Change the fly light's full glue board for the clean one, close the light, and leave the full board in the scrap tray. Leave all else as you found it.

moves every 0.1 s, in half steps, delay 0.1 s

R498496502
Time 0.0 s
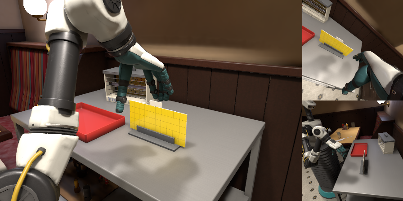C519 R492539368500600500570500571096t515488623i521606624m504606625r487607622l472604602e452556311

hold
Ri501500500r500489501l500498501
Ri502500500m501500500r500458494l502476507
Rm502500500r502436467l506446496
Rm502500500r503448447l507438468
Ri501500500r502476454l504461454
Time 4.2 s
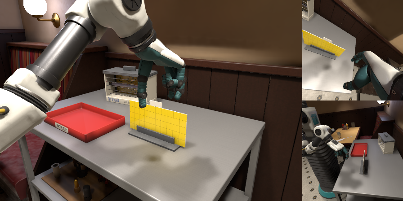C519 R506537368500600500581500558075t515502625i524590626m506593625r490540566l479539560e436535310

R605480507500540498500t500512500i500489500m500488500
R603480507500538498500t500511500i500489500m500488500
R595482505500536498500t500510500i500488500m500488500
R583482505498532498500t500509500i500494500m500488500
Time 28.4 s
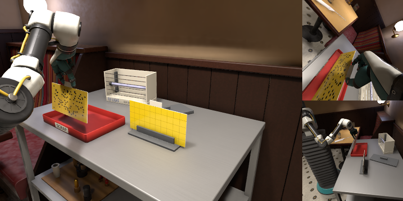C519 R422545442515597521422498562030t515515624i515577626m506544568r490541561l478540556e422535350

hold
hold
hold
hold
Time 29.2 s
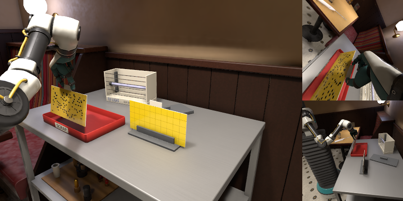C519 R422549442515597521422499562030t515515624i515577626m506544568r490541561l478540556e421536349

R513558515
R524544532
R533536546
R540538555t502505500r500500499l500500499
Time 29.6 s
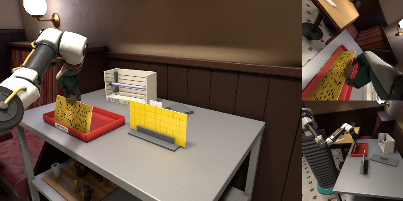C519 R425560446515597521422498562030t515515624i515576626m506544568r490541561l478540556e417538350

R542548556
R538550551
R532558541
R528560534
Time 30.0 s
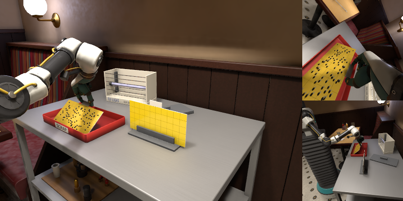C519 R434571456515597521422498562030t516515625i515576626m506544568r490541560l478540555e414536362

R519560524
R513552517t499505499
R506542511
R504528509t499503500i500496500
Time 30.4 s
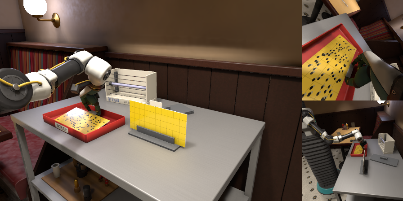C519 R438583461515597521422499562030t516515624i515577626m506544568r490541560l478540555e412533369

R502516502t500501500i500499500
Rt501499500i500501500
Rt501497500i500503500
Rt501495500i500505500
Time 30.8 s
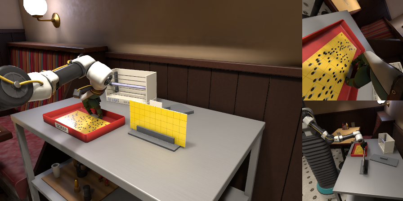C519 R439586462515597521422499562032t516514624i515578626m506544568r490541560l478540555e411532372

Rt500492500i500508500m500500503r500500502l500500502
Rt499494500i500506500m500500504
Rt499498500m500500505r500500503l500500503
hold
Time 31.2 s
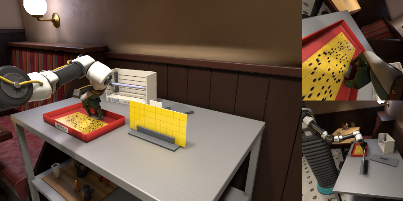C519 R439586462515597521422499562042t516507624i515585626m506544571r490541562l478540556e411532372

Rr500500502
Rm500500501r500500502l501500501
hold
Rr500499501
Rr500499501l500499501
R498486500
R498468500
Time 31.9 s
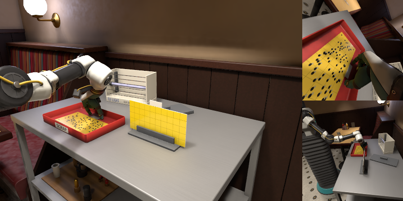C519 R438586462515597521422499562041t516508624i515585626m506544574r490540566l479539559e411532372

R503440495
R513416486
R530406474502500498500
R549408459505500497500
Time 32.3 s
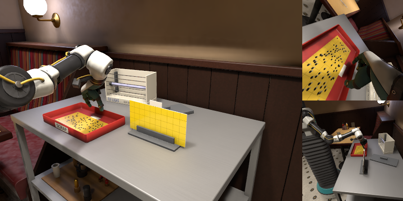C519 R440574461515596522422499562041t516508624i515585626m506544574r490540566l478539559e414532370

R562418449505500495500
R568420447505500495500
R569422445507500495500
R571426443507500497500
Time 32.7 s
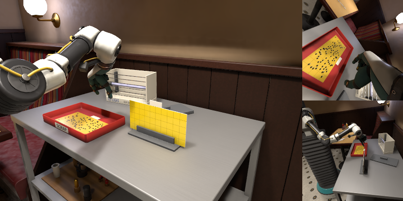C519 R453558452519595525422499562041t516508624i515585626m506544574r490540566l478539559e426527360

R574440438507500495500
R581458435507500495500
R586476430507498493500
R590484429507500493500
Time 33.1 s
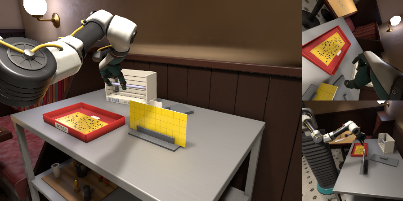C519 R469548440522593530422498562041t516508624i515585626m506544574r490540566l478539559e440517346

R592490429507500493500
R590492429507500495500
R586492432507500495500
R578492437507500495500
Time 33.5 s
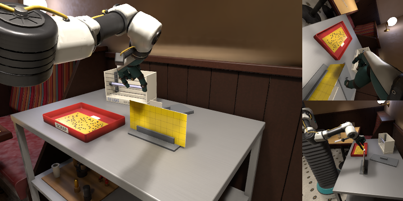C519 R487547426525590535421498562041t516508624i515585626m506544574r490540566l478539559e449504333

R564492448505500495500
R545494462503500496500
R523496478501500496500
R508496491500500498500
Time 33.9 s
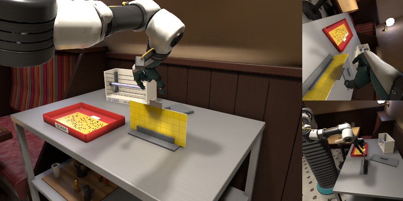C519 R500546417527588538421498562041t516508624i515585626m506544574r490540566l478539559e452496329

R498496498
hold
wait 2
R498512500502500498500
R500528502505500497500
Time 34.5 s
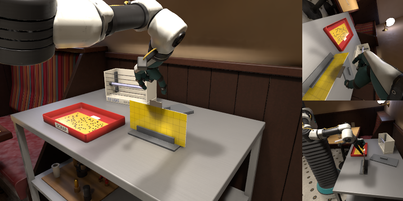C519 R500546416528588538421499561041t516508624i515585626m506544574r490540566l478539559e452496329

R501544504505500495500
R503546505505500495500
R500542502
R498528500
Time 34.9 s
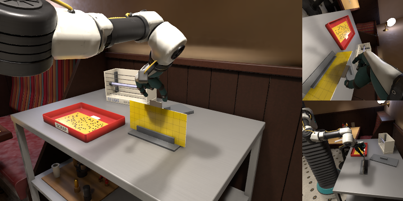C519 R501553417530586541421499561041t516508624i515585626m506544574r490540566l478539559e451500330

R496512499500500498500
hold
hold
hold
